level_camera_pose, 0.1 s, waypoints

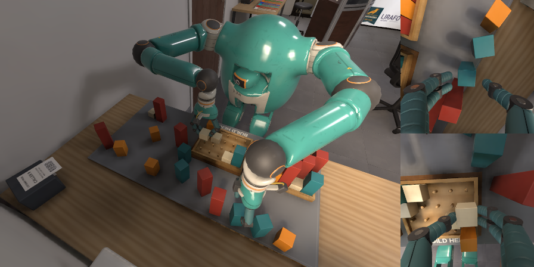R 31 547 520, 1 100 0, -90 1 43, 33, tips 0 -26 145, 12 24 146, -12 24 147. L 130 519 205, 1 100 0, -6 0 -100, 54, tips 0 36 145, 12 -35 147, -12 -35 146. Base. Camera 1406, 2 73 68, 100 -2 0
R508637380501600500410501543033t500500500i500500500m500500500 L532630301501600500494500400054t500500500i500500500m500500500 B500500500

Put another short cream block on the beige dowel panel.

R508640380501600500410501544018t500517494i500487497m500487497 L532630301501600501493501400054
